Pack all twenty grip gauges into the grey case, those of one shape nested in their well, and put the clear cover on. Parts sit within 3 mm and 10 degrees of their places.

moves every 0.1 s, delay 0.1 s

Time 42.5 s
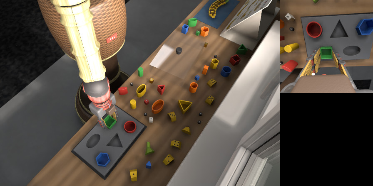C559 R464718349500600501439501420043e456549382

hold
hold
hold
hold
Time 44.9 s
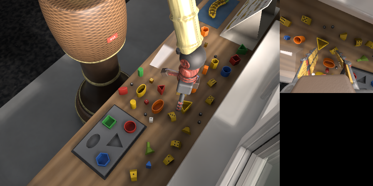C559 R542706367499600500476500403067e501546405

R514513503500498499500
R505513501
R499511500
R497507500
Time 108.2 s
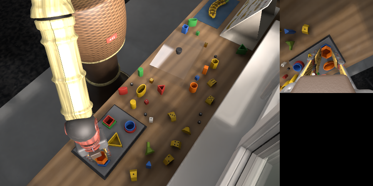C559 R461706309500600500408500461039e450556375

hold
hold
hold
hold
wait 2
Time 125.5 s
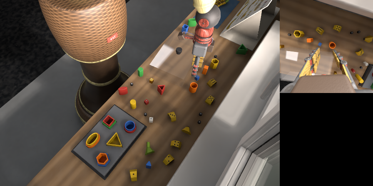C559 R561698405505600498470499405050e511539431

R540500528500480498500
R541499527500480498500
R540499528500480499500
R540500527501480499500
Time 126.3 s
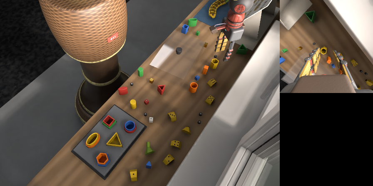C559 R596699428507600502527500404050e526549445

R540502527500479499500
R540503527500480498500
R540504528501480498500
R539506527501481498500
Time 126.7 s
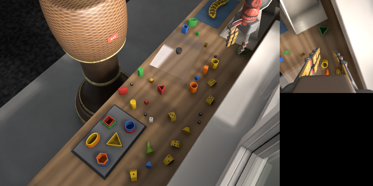C559 R613701439506600504554500416050e534559452

R537508525501481498500
R530510520501485499500
R520512515501489499500
R509515507
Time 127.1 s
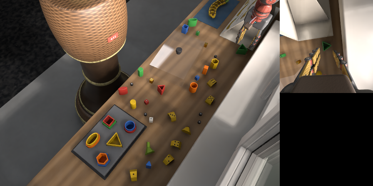C559 R629705450505600507574501433050e541573457

R502515502
R498509500
hold
hold
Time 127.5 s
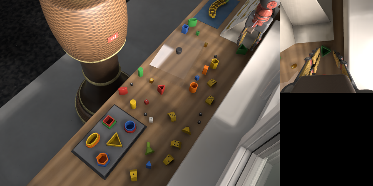C559 R631712451505600508577501436050e542580457

hold
hold
R498498499
R497498499
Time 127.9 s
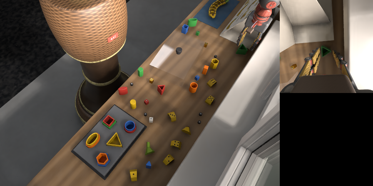C559 R631712452506600508577500436050e542580457

R496498499
hold
hold
hold
hold
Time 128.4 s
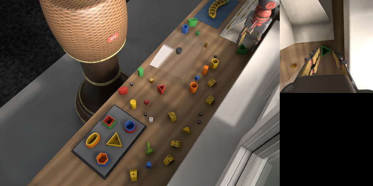C559 R631712451506600508577500436050e542579457

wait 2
R498502500
R498506500500499500500
R498510500
R500509500
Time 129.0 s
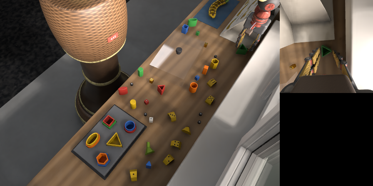C559 R630714451505600508578501437050e542581457

R499507500
R498503500
hold
R498498500
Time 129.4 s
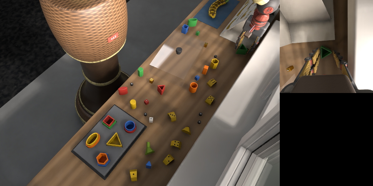C559 R631717451505600508578501437050e543584457

R498498500500500499460
R499498500500500499460
R499497500500500500460
hold
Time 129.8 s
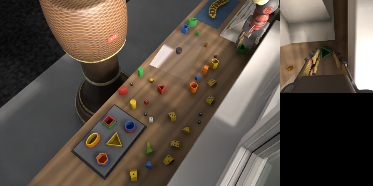C559 R631717451506600508578500437050e543584457

hold
R498498501500500499460
R498498501500500499460
R498498500500500500490
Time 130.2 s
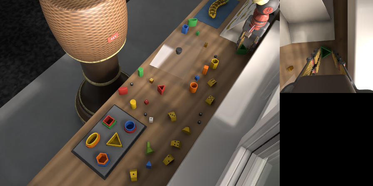C559 R631717451506600508578500437042e543584457

R498498500500500500490
R499498500500500500490
hold
hold
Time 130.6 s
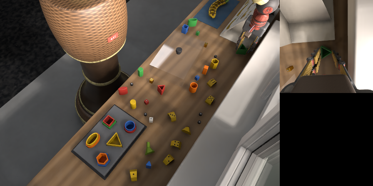C559 R631717451506600508578500437042e543584457

hold
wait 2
R498488500
R498478500
R496469498500501500500
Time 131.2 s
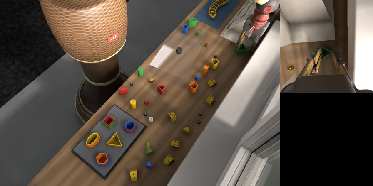C559 R631715451506600508578500437042e543583457

R490470495500503500500
R480474487500506500500
R470479478500510500500
R461484471500514501500
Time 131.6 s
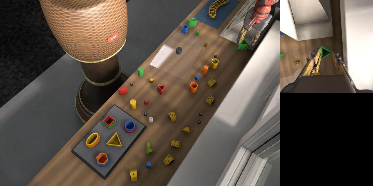C559 R626704448507599507574499432042e540571456

R456486468500516501500
R454487466500516501500
R453489466500516501500
R453490466500517501500
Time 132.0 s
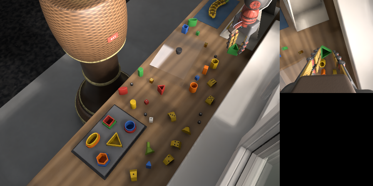C559 R608700434509599506557500418042e532556449

R453492466500517501500
R453492466500517501500
R453493466500516501500
R453493466499516501500
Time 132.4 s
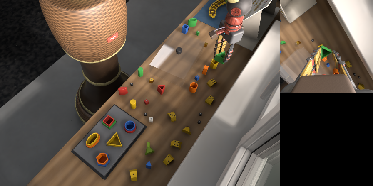C559 R590697420510599504535500406042e522546441

R453494466499517501500
R454494466499517501500
R453495466500517501500
R453495466500517500500
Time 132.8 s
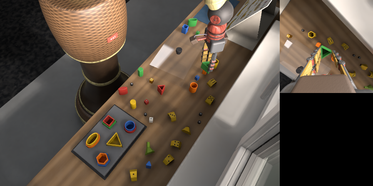C559 R571695406510600501512500401042e513539433

R453495466500517500500
R453495465500516501500
R453496465499516501500
R453498466499517501500
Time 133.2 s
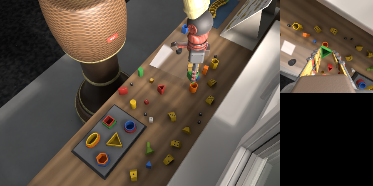C559 R552694391510599500488501401042e503535424

R453498466499517501500
R454497465500517501500
R453498465500517501500
R453498465500517500500
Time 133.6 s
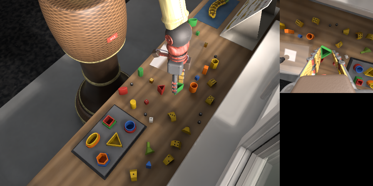C559 R533693377509600497464501407042e492533416

R453499465499517500500
R453499466499516501500
R453500466499516501500
R453501465500517501500
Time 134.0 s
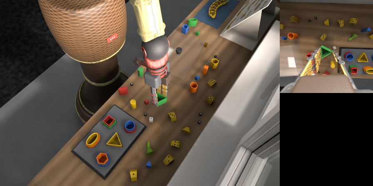C559 R514694362509600495444501417042e481532408

R453502465500517501500
R453502465499517501500
R454502465499517501500
R454503466499517501500
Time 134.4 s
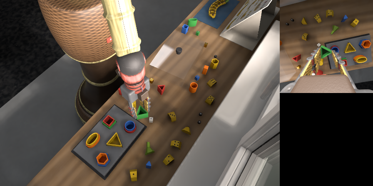C559 R495695348507600493425501434042e470534399

R455505466499516501500
R457507467499515500500
R460509471500514500500
R469511477499512501500
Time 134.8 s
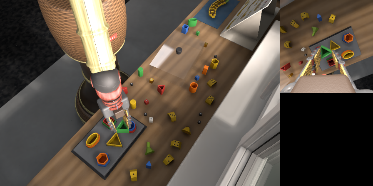C559 R477698334506600492412501452042e460537391

R479512485499508501500
R491513494499504501500
R497512498
R500509501
